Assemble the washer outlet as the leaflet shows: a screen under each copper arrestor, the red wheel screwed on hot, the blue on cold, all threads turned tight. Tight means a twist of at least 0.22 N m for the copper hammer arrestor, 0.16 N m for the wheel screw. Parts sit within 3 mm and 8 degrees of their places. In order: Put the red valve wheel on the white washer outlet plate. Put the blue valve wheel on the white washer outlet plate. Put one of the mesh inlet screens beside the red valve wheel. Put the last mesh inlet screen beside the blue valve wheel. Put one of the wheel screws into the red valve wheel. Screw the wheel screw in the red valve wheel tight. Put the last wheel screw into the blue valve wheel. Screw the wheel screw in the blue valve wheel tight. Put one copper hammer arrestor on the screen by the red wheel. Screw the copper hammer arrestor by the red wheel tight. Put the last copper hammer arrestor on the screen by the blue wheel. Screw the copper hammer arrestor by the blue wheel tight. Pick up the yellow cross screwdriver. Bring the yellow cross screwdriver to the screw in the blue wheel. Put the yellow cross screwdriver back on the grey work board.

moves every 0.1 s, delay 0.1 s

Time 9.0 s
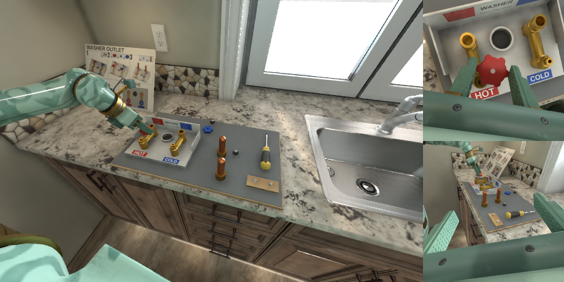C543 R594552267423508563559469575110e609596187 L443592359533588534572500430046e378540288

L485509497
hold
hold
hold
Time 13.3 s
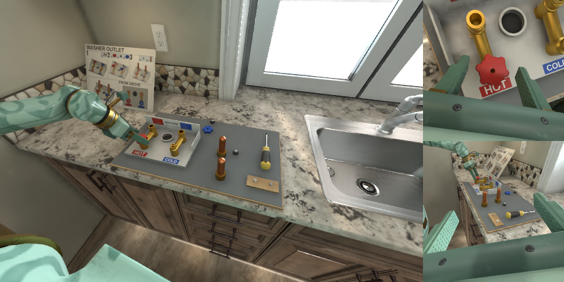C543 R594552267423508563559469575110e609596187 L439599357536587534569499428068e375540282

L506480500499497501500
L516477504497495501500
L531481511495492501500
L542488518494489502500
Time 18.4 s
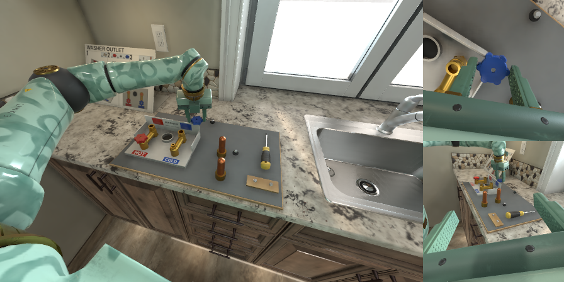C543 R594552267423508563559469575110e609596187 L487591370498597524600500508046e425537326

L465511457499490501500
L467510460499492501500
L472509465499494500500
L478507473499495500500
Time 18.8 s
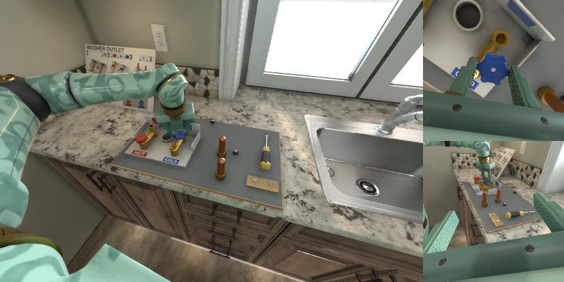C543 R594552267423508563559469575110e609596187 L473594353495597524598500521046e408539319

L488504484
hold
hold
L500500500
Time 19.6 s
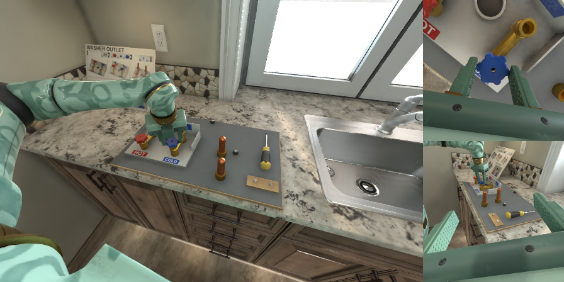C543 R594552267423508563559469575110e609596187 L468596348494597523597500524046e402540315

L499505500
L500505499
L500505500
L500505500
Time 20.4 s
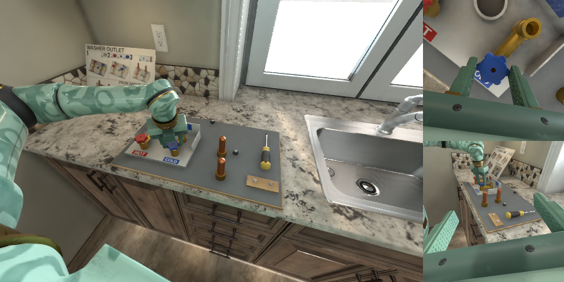C543 R594552267423508563559469575110e609596187 L468600348493597524597501524046e402541316

L500500500500500500500
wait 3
L500500500500500500513
hold
hold
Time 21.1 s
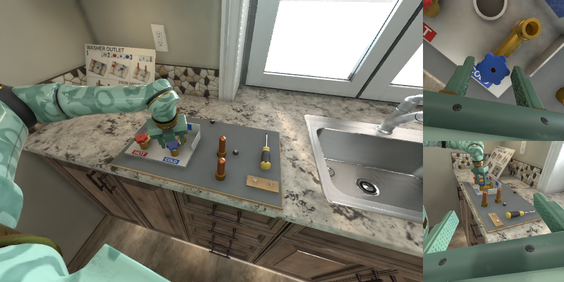C543 R594552267423508563559469575110e609596187 L468600348493597524597501524059e402541316

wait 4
L500495498
L500489497499500500500
L510483497500501500500
L523480498502502500500
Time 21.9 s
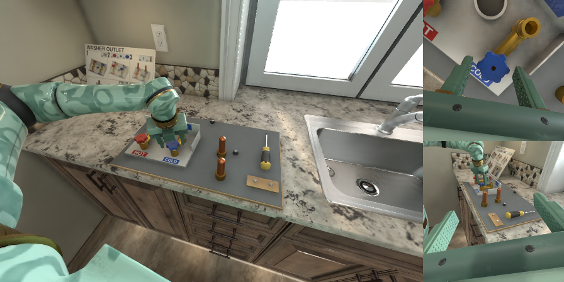C543 R594552267423508563559469575110e609596187 L468598348493597523597501524059e402541315

L538482498504504500500
L548484499506506500500
L553487499507507500500
L554488499507508500500
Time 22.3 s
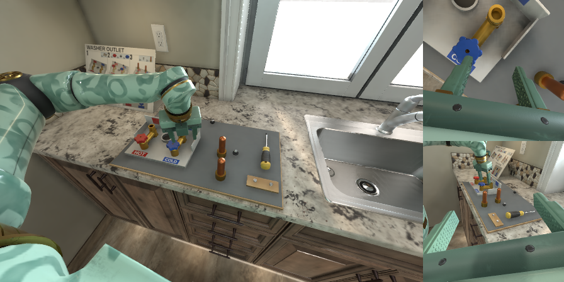C543 R594552267423508563559469575110e609596187 L482591347495596529598500519059e413537322

L555489498508508500500
L555490498509509500500
L555495499509508500500
L554502501508508500500e548493504
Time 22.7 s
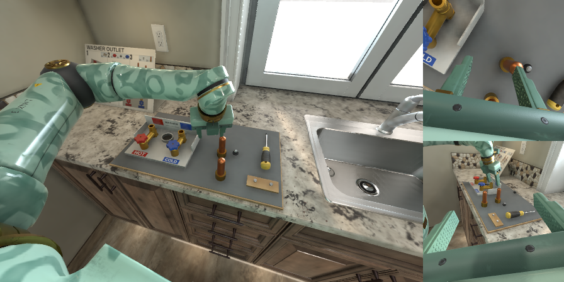C543 R594552267423508563559469575110e609596187 L505586347498592540600499507059e433534328

L546515502507507500500e542495501
L534527503506506500500e534500499
L520532503505504500500e522506499
L508531503503503500500e513506499
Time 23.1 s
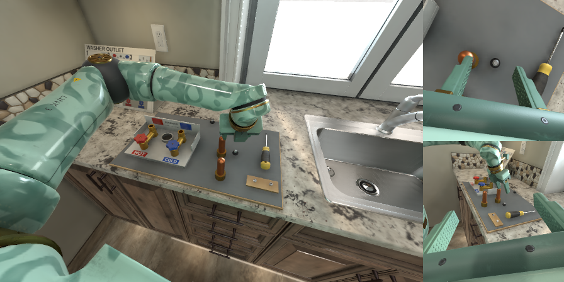C543 R594552267423508563559469575110e608596187 L524592347501587549600500497059e452533329

L501529504
hold
hold
hold
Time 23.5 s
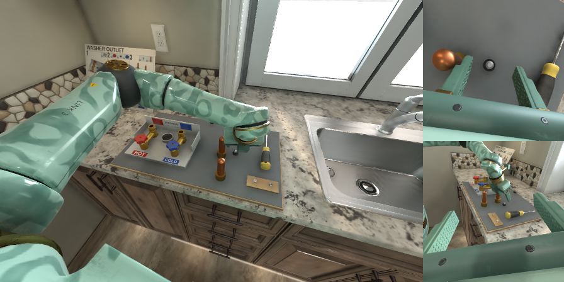C543 R594552267423508563559470575110e608597186 L526601349502586551600501495059e455535328

hold
hold
L498503501496483498477
L498506502492466496500
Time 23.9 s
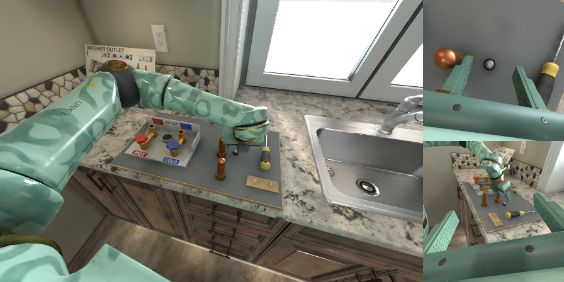C543 R594552267423508563559469575110e608597187 L526601349503586551600500495059e455535328

L499508502491458496500
L498507501493458497500
L497506500496457499500
L497505500498457501500
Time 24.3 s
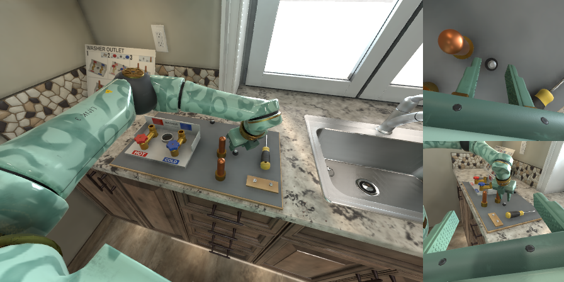C543 R594552267423508563559469575110e608597187 L525604350483591537588498547036e464539327

L498507500500457503500
L498508501501460504500
L497512501501473503500
L496514501501488501500
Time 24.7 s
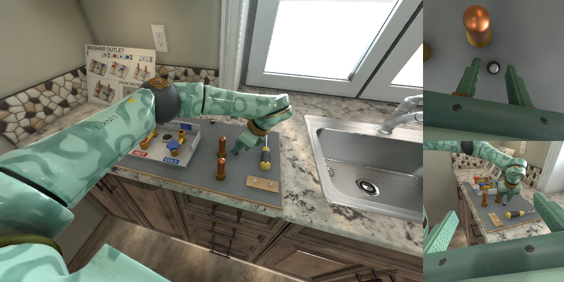C543 R594552267423508563559469575110e608597187 L524607350462591519545500589036e476542323

L497510501
L499504501501499500500
L500500500
hold
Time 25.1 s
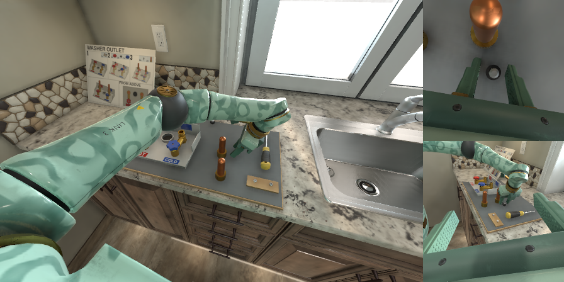C543 R594552267423508563559469575110e609597187 L524611350459590515535500594036e479545322

hold
L501498501500501500500
L502498501
hold
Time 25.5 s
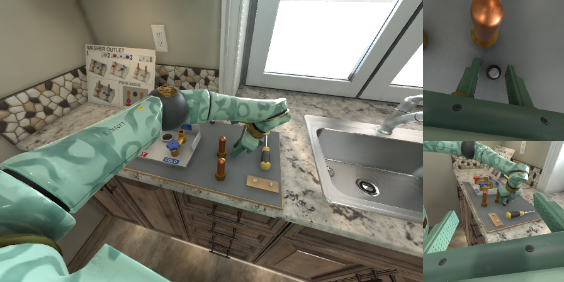C543 R594552267423508563559469575110e609597187 L524611350459590516535500594036e479545322

hold
hold
L500500500499500500476
hold
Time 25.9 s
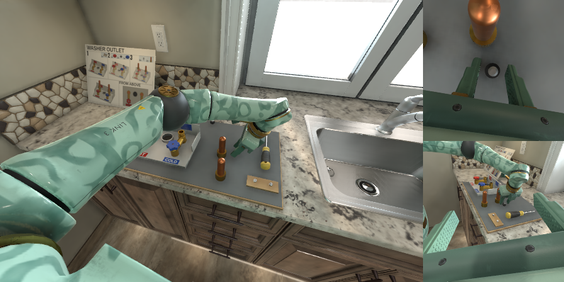C543 R594552267423508563559469575110e608597187 L524611351459590516535500594036e479545322

hold
hold
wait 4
L499496500
L499489500
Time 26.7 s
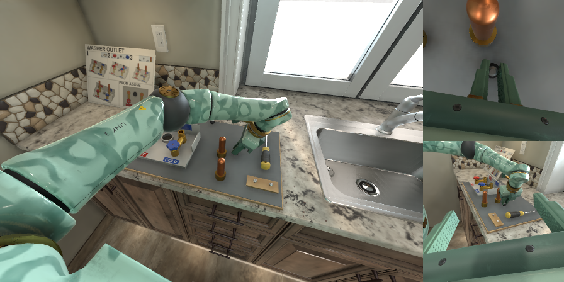C543 R594552267423508563559469575110e608597187 L524611351459590515535501594013e479545321

L500478500500501500500
L500468499500503500500
L496458501500506499500
L490451503499509499500
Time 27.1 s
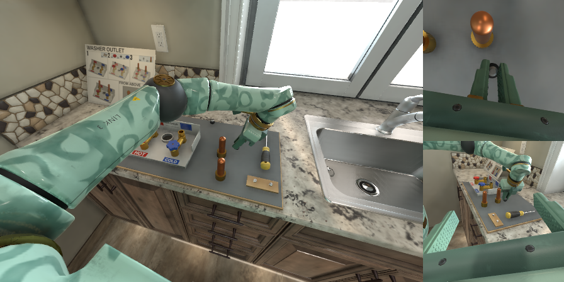C543 R594552267423508563559469575110e608597187 L524600351460590516538500592013e478540322

L480453506499512498500
L467462510499514498500
L455476513499516499500
L449491516499517499500
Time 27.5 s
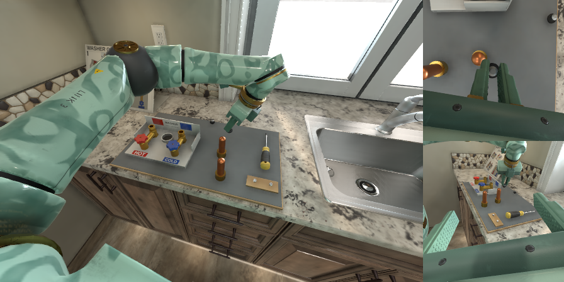C543 R594552267423508563559469575110e608597187 L514583354466591522554500584013e465527326

L447502516499518499500
L447507516499518500500
L447509516500518500500
L447509516501518500500
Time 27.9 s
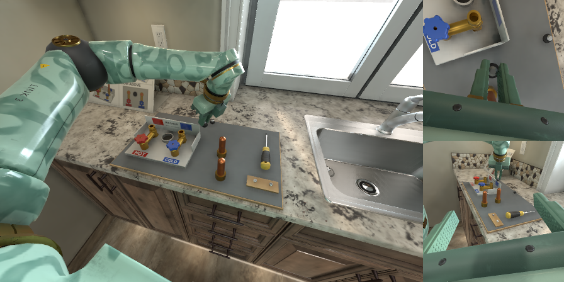C543 R594552267423508563559469575110e608597187 L493584361474592529574500567013e440525327

L447509515501518500500
L447509515501518501500
L447509515502517501500
L447509515502516501500
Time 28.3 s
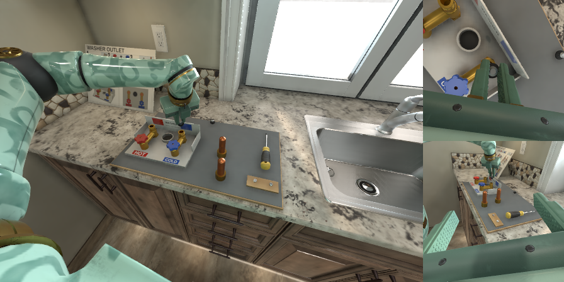C543 R594552267423508563559469575110e609597187 L471588367482592536589499545013e416528322

L448509515502515501500
L450509514502513501500
L456507512502510501500
L463506510501507501500
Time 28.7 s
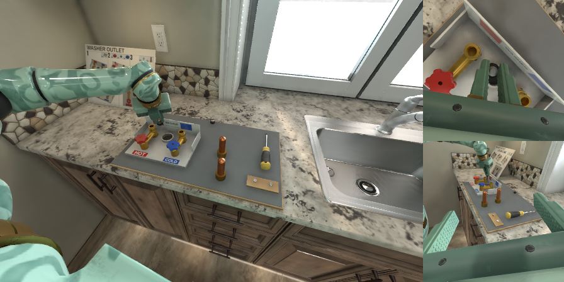C543 R594552267423508563559469575110e609597187 L450592373490590541597499526013e398533312

L476504506501504501500
L489502503
hold
L500499500
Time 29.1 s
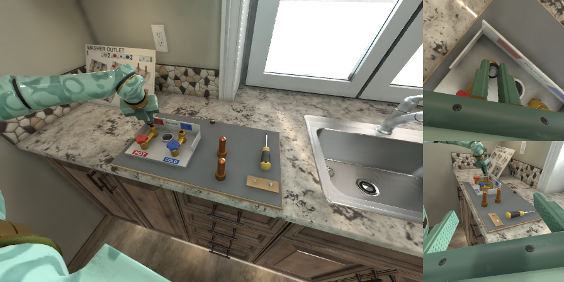C543 R594552267423508563559469575110e609597187 L442594376492590543598499521013e391536306

hold
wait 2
L501502499
L502504499499500500500
L501505499
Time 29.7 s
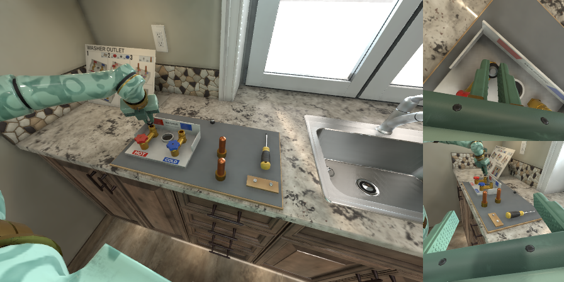C543 R594552267423508563559469575110e609597187 L442594376491590543598499521013e391536306

L500505500
L500506500
L500506500
hold
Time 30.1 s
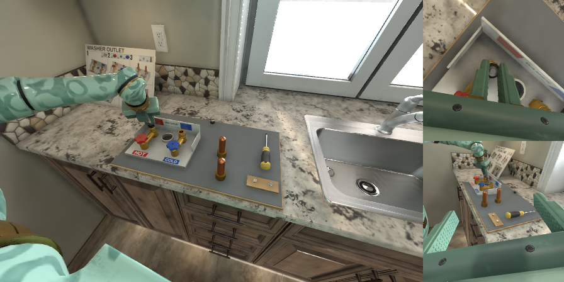C543 R594552267423508563559469575110e609597187 L442596375491590542598500521013e392536307

hold
hold
L500500499500500500522
hold
hold
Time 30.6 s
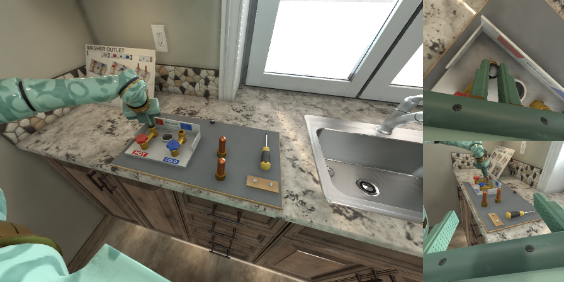C543 R594552267423508563559469575110e609597187 L442597375491590542598500521013e392536307

hold
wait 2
L500496499
L500490498
L506483498500502500500
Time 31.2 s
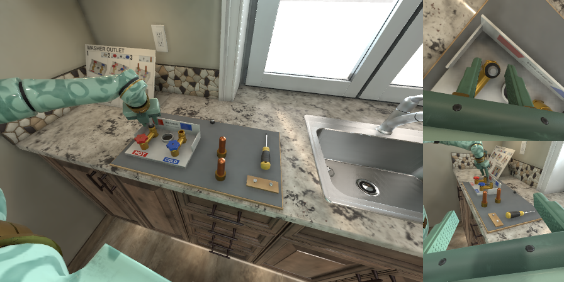C543 R594552267423508563559469575110e609597187 L442597375491590542598500521035e392536307

L516478500500504500500
L530481506501507500500
L543489513502510499500
L551498517502513499500
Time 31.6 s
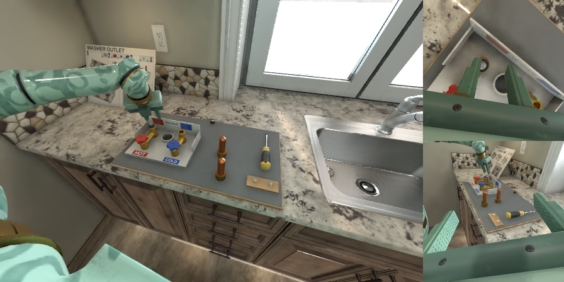C543 R594552267423508563559469575110e609597187 L449589376494590543599500516035e394534309

L554503518502515499500
L554505519503516500500
L553506519504516499500e535502520
L553506519505516499500
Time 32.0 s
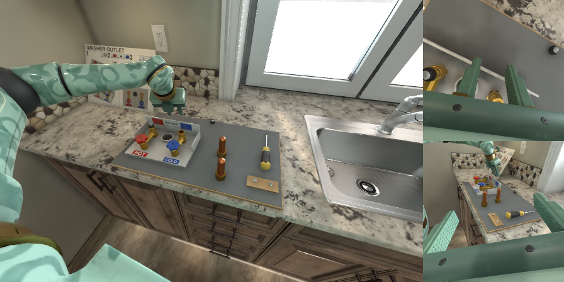C543 R594552267423508563559469575110e609597187 L470590383503589546600499495035e408534319

L553507520505516499500
L550509519505514499500
L547513519505512500500
L537517517504509500500
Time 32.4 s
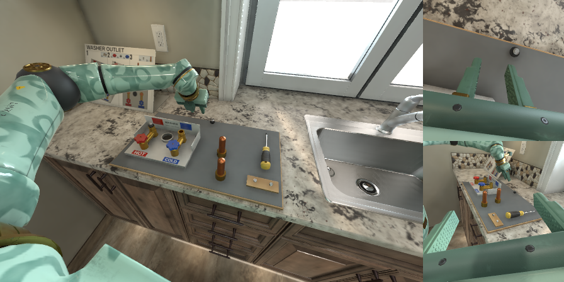C543 R594552267423508563559469575110e609596187 L492593391514586549596499474035e423536325

L526520513503507500500
L513517508502504499500
L504509504
hold
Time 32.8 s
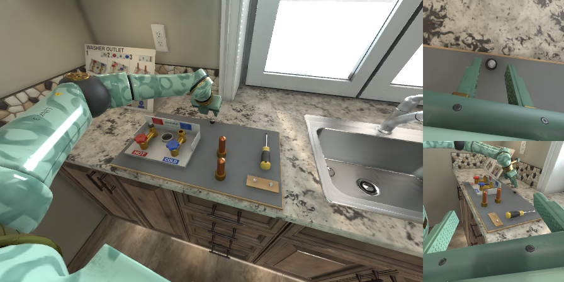C543 R594552267423508563559469575110e609596187 L503600397519584551593500464035e434541328

hold
hold
L501510503
L502520506
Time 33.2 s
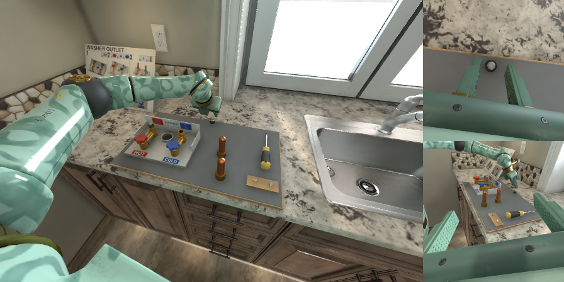C543 R594552267423508563559469575110e609596187 L504601397520584551593500464035e434542328

L503524507
L502520506
L501511503
hold
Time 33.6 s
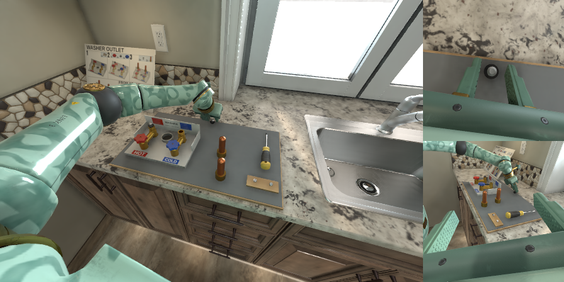C543 R594552267423508563559469575110e609596187 L505610400520584551593500464035e438547328

hold
L500500499
L500500499500501500477
hold
hold
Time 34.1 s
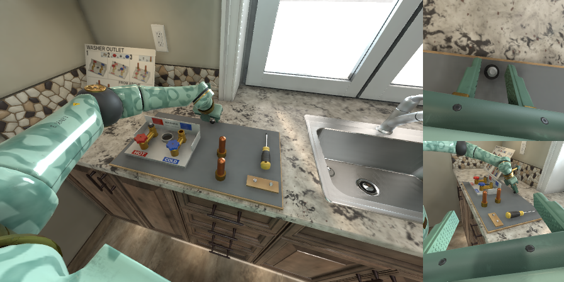C543 R594552267423508563559469575110e609596187 L505610400520584551593500463035e438548328

hold
hold
hold
hold
hold
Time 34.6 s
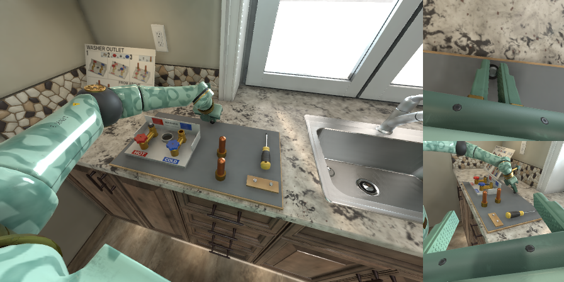C543 R594552267423508563559469575110e609596187 L505610400520584551593500463013e438548328

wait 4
L500498500
L500493500
L499485499
L495476494
L489469488
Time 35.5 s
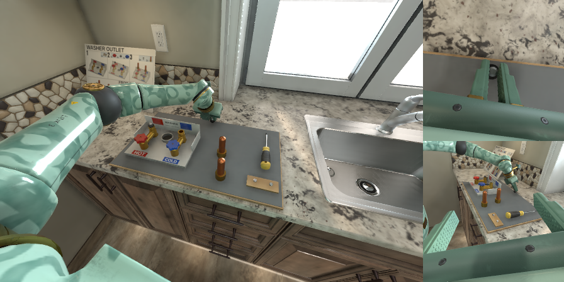C543 R594552267423508563559469575110e609596187 L505607400521584551593500463013e438546328

L480469478
L472470470500501500500
L468474465e454481486
L466477463
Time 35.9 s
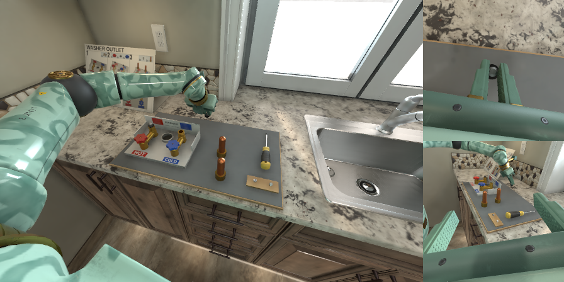C543 R594552267423508563559469575110e609596187 L497595392521583551593500463013e425539326

L466480462499501500500
L465483462
L466492463
L469503467499501501500
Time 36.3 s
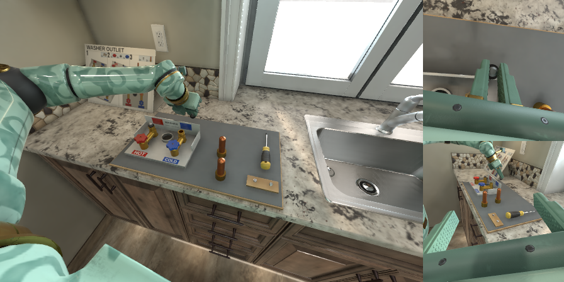C543 R594552267423508563559469575110e609596187 L483586377522583551592500462013e406534318

L479515477
L490522488
L497517496
L499507499
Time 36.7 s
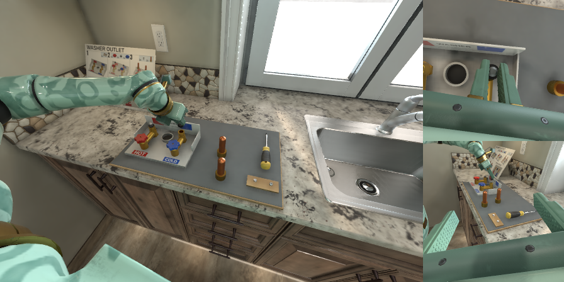C543 R594552267423508563559469575110e609596187 L474591367521584550592500461013e397536311

hold
hold
hold
L500501500500500499500
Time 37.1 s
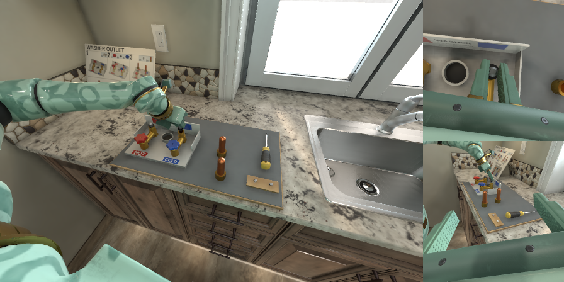C543 R594552267423508563559469575110e609596187 L474592367521584550592500461013e396537311

L500503499
L499504499
L500504500
L500505500
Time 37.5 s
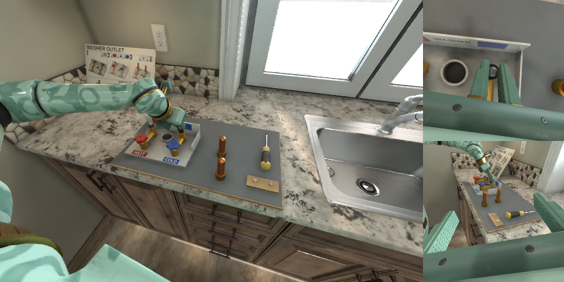C543 R594552267423508563559469575110e609596187 L474594366522584550592499461013e396538311

L500505499
L500505499
L500504500
hold
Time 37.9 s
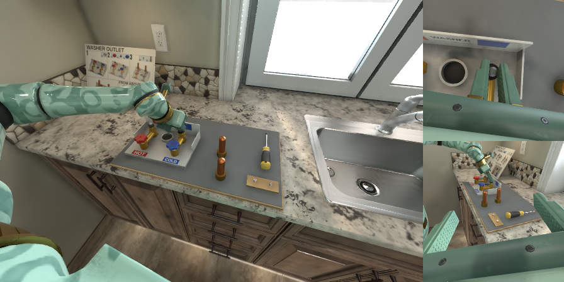C543 R594552267423508563559469575110e609596187 L474596366522584550592499461013e396538311

hold
L499501500500500500513
hold
hold
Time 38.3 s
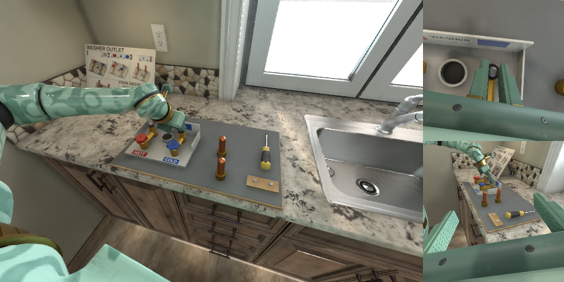C543 R594552267423508563559469575110e609596187 L474596366522584550592499461027e396538311

L500499500
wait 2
L500498499
L499493498
L500486495e498492498
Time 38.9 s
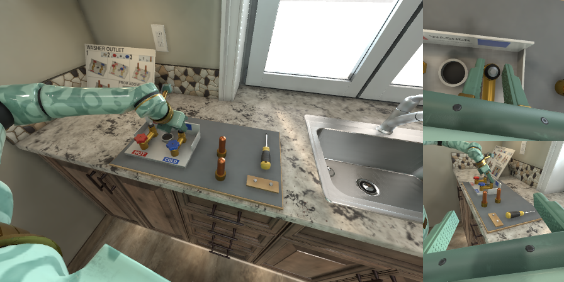C543 R594552267423508563559469575110e609596187 L474596366522584550592499461027e396538311

L506480489499502502500
L514478482497504504500
L527484474495507506500
L539491469494509508500
